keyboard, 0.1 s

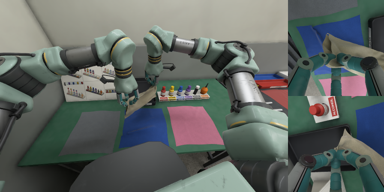R 54 331 462, 4 98 18, -63 16 -76, 0, tips 0 -6 147, 5 4 146, -5 2 147. L -73 330 307, 0 100 0, -36 0 93, 1, tips 0 9 145, 6 -5 144, -8 -4 143. Base. Head -17 43. Camera 507, 0 69 73, 100 0 0

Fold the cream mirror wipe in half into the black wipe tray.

R> a4 w8 q3 z38 L> d3 w2 q3 l1 x1
